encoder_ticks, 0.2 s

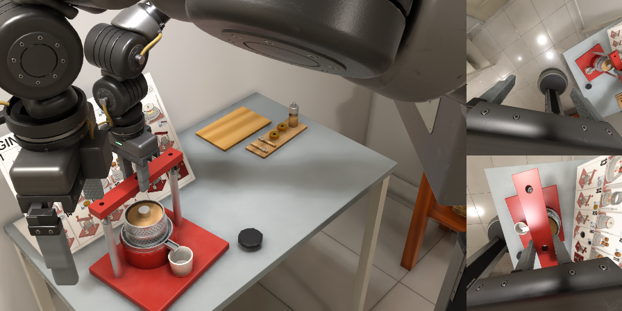R joints 88 11 -112 70 -68 5 -83, 594 -137 226, 0 0 -100, 80 -60 0, 34. L joints 131 29 -127 95 -72 34 150, 547 283 518, 0 0 -100, 0 -100 0, 110. Torso joints 936. Base. Camera 375 672 909, 2 -79 -61, -100 -1 -2
3045,2170,777,2841,1273,2108,1107,34,3536,2375,604,3127,1224,2431,3752,110,936,0,0,2048

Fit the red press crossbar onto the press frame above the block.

3040,2169,775,2838,1277,2105,1106,24,3537,2376,604,3129,1224,2430,3753,110,936,0,0,2048
